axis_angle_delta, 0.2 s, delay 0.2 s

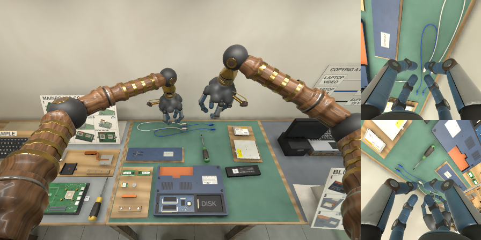R 689 -149 313, 12 12 -98, 0 99 12, 31, tips 0 -25 179, 25 0 178, 0 26 179, -25 0 178. L 782 48 154, 2 -3 -100, 51 86 -2, 31, tips 0 26 179, 25 0 179, 0 -25 179, -25 0 179. Base. Camera 119 -1 862, 68 0 -74, 0 -100 0

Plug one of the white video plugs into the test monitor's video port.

right position: 0.0 -0.1 -0.1; rotation: 0.97 0.25 0.06 0.1; gripper: 3.1; index: -0.1 0.0 0.0; middle: 0.0 0.0 0.0; ring: 0.1 0.0 0.0
left position: 3.8 -4.2 -6.4; rotation: 0.18 0.06 -0.98 11.7; gripper: 3.1; thumb: 0.0 0.0 0.0; index: 0.1 0.0 0.0; middle: 0.0 0.0 0.0; ring: 0.0 0.0 0.0
base: 0.0 0.0 0.0
